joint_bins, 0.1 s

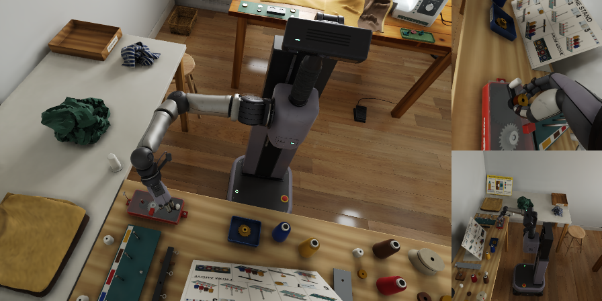R joints 122 95 67 93 -66 -70 -47, 433 -407 840, 3 0 -100, 75 66 2, 17, tips 13 25 104, 20 55 105, 6 54 105, -8 36 47. Torso joints 610. Base. Camera 761 -202 1728, -55 -3 -83, -14 99 6

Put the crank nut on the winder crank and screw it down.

127 128 127 128 128 129 127 7 128 128 128 128 128 128 128 128 128 128 128 128 128 128 128 128
